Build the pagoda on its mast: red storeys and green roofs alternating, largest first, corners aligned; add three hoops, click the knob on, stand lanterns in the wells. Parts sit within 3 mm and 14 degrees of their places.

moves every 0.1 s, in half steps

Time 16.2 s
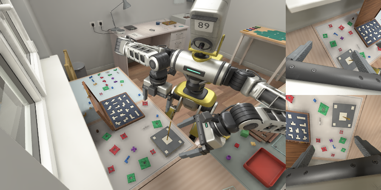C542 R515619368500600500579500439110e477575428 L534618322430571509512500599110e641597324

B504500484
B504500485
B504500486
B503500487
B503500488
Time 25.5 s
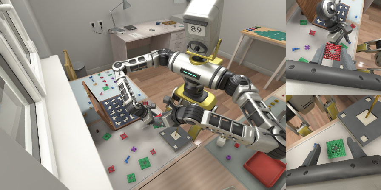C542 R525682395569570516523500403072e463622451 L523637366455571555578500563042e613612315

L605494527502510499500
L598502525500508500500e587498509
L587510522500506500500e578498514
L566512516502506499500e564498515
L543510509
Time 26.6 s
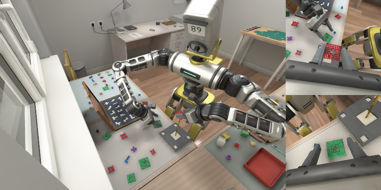C542 R525683395569571516523500403072e463622451 L548640372459570558581500558042e639611319

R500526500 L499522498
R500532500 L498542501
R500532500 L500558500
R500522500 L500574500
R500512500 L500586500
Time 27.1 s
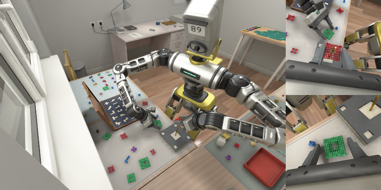C542 R525690395569570516523500403072e464626450 L548656372459570558581500558042e640616319

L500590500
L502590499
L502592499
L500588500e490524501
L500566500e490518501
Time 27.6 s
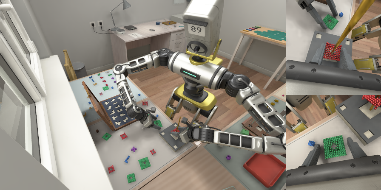C542 R525690395569570516523500403072e464626450 L548680372459570558581500558042e638625320

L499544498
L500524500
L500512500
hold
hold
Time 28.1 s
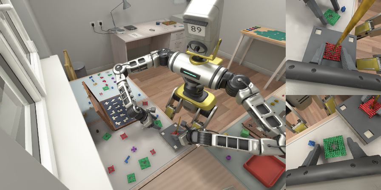C542 R525690395569571516523500403072e464626450 L548685372459570558581500558042e637627321

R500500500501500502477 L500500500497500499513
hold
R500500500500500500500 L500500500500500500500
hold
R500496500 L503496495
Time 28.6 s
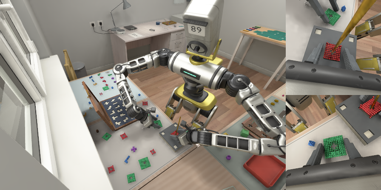C542 R525690395569571516523500403057e464626450 L548685372459571557581500558055e637627321

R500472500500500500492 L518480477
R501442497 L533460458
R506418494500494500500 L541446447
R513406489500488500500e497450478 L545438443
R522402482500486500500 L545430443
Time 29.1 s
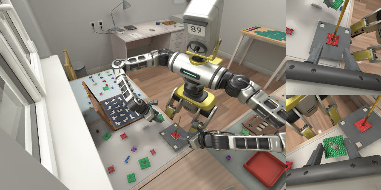C542 R527671393567571520528500404057e463618448 L558672359459571557581500558055e650619324

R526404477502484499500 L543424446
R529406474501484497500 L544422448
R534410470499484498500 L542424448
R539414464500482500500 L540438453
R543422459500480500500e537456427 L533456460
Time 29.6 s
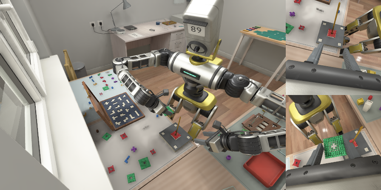C542 R536646385563571531544500410057e467607434 L570652346459571557581501558055e662611331

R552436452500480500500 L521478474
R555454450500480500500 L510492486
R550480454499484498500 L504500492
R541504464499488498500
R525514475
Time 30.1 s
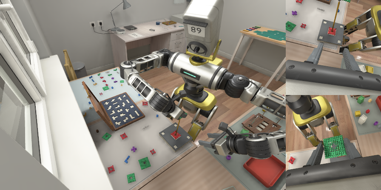C542 R549639373558571541557500418057e481602415 L572650343459571557581500558055e663610332

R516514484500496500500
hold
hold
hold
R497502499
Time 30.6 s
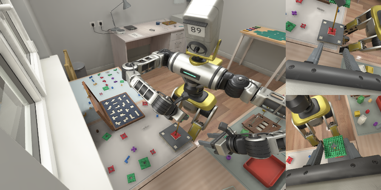C542 R550641372558571541558500419057e483603412 L572650343459571557581500558055e663610332

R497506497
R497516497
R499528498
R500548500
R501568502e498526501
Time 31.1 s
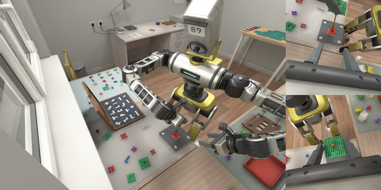C542 R550649372558571541558500419057e483607412 L572650343459571557581500558055e663610332

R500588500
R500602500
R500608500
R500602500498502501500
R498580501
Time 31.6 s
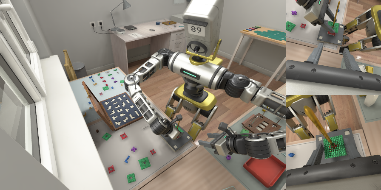C542 R550677372558571541558500418057e485621411 L572650343459571557581500558055e663610332

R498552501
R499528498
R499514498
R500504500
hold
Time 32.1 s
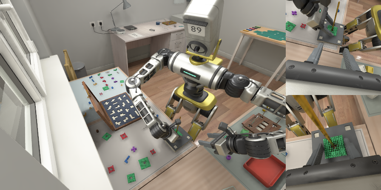C542 R550682372558571540557500418057e487625411 L572650343459571557581500558055e663610332

hold
R500500500
R500500500500500500513
hold
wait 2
R497498497
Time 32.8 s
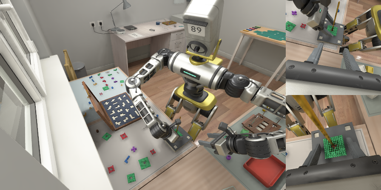C542 R550682372558571540557500418070e487625411 L572650343459571557581500558055e663610332

R479482486
R460468481
R447472517500510500500e457474535
R443482563500520500500
R442490588500524500500
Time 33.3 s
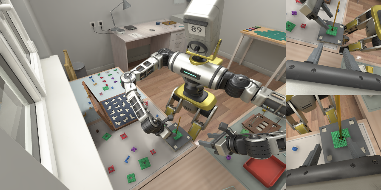C542 R539677376560571536551500414070e477620420 L572650343459571557581500558055e663609332

R448496593500522500500
R451498594502522499500
R453498593502522499483
R453500595500522500500e466484622
R454502597500522500500e478482631
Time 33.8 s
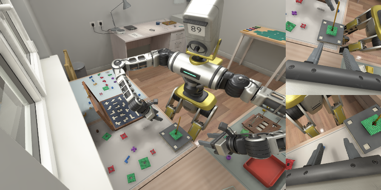C542 R525676401567571522531500405053e462617453 L572650343459571557581500558055e663610332

R453504595500520500500e491490635
R453506595502520499500e505490633
R454510597502520499500e519488630
R455514595500520500500
R456518590502518499500
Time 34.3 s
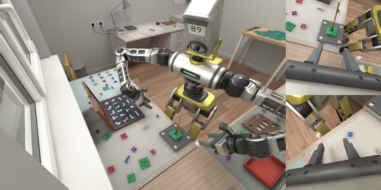C542 R513678428570571507511499401053e465614491 L572650343459571557581500558055e663609332

R459520581502516499500
R471518560500510500500
R483514537500506500500
R490508516
R495504504503500501500
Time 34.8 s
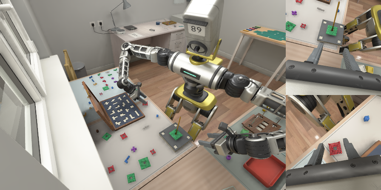C542 R506682442571571501502499400053e472613506 L572650343459571557581500558055e663609332

hold
hold
R502512499
R504524499
R502530499
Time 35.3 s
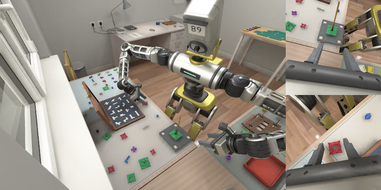C542 R506685442570571502502500400053e471613505 L572650343459571557581500558055e663609332

R500528500
R500520500
R500510500
R500504500
hold
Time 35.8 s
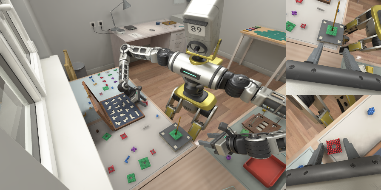C542 R506689442570571502502500400053e470615503 L572650343459571557581500558055e663609332

R500500500500500500477
hold
hold
hold
R500496500500500500492 L498502501
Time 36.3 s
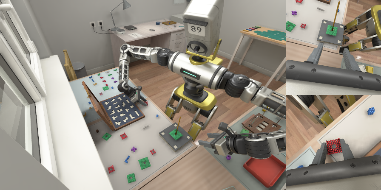C542 R506689442570571502502500400037e470615503 L572650343459571557581500558055e663609332

R500472500 L487506498500502500500
R501444497 L470514497500504500500
R510426484500492500500 L441524494500506500500
R521418468499482498500 L418532489500506500500
R530418450499478498500e469488445 L405536487500508500500e402528450
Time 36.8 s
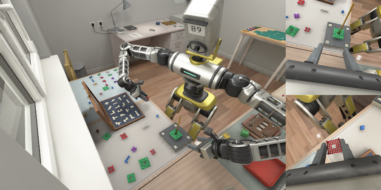C542 R508674438570571506509500400037e470612503 L560655341461571559584500555055e651615324

R539422439499480498500e463486424 L401536488500510500500
R543428433500480500500e461482407 L399536487500512500500
R545432431500480500500 L399538487500512500513
R546436428499480498500 L399538487498510501500
R547442426499482498500 L399540487498510501500
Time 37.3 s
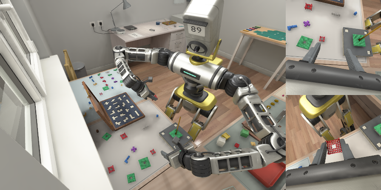C542 R521653418567571521530500405037e461607477 L529667337469571564590500544068e620622316

R548446421499482498500 L401544488498510501500
R549450419499482498500e507472374 L403546487500510500500
R553456418500482500500e519468376 L410550487500510500500
R553462418500482500500 L418552489499508503500
R554470415499482498500 L443542491499504503500
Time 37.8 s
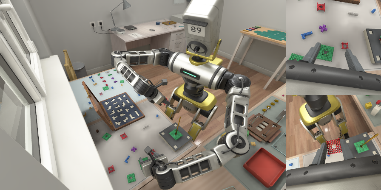C542 R535641395562571533547501412037e464601443 L505680335475570566593500536068e587629323

R556476412497484499500 L467526494498502501500
R558488412498486501500e561492392 L486514496
R556500414500488500500e567496402 L495506497
R545510431500490500500 L499502498
R530514450
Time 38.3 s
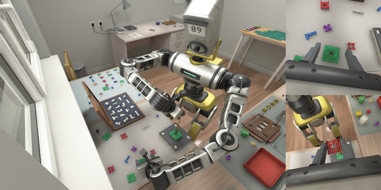C542 R549639374558571541557501418037e481600415 L502682334475571566594500535068e580630327

R513510475498498501500
hold
hold
R500500500
R500502500 L500502500
R500512500 L500514500
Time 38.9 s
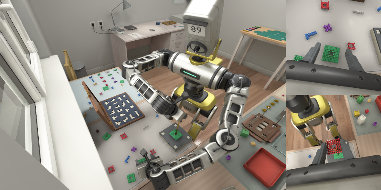C542 R550640372558571541558500418037e484600412 L502682334475571566594500535068e580630327

R498526501 L500526500500502500500
R497546499 L500532500
R498566501 L500530500
R500586500 L500522500
R500600500e502546499 L500512500
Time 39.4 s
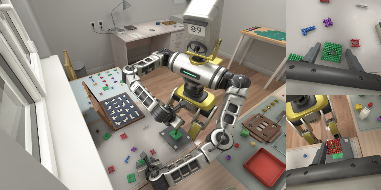C542 R550655372558571541558500418037e483609412 L502690334476571566594500535068e577633330

R500604500e506548498
R499600498e513550494
R499578498
R500552500
R500528500
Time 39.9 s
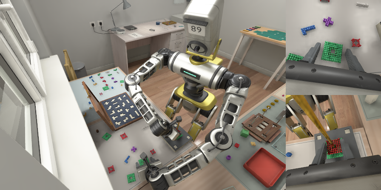C542 R550678372558571541558500418037e486620411 L502690334476571566594500535068e577633330

R500514500500502500500
hold
hold
hold
R500500500500500500513 L500500500500500500477
